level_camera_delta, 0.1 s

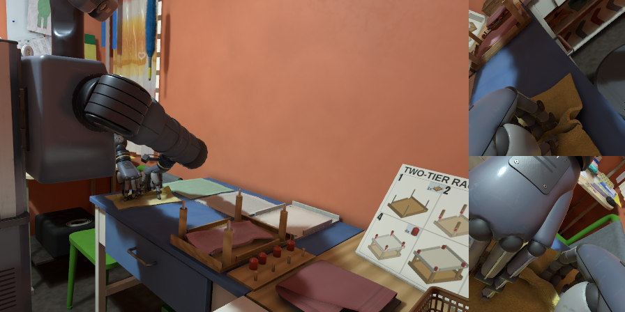R -306 415 1321, -2 100 2, -70 -3 72, 67, tips 14 -6 124, 21 76 126, 4 75 126, -12 55 122, -28 49 109. L -387 415 1249, 1 100 -2, -70 2 72, 3, tips 18 -43 120, 26 -60 126, 4 -61 124, -13 -59 123, -28 -87 110. Base. Camera 432, 1 18 98, 100 -7 0

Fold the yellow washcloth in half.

R503506499499500500484t501502500i500495500m500499499r500494500l500500500 L498505501500500501497t502474486i494526489m501509497r500503499l500500500
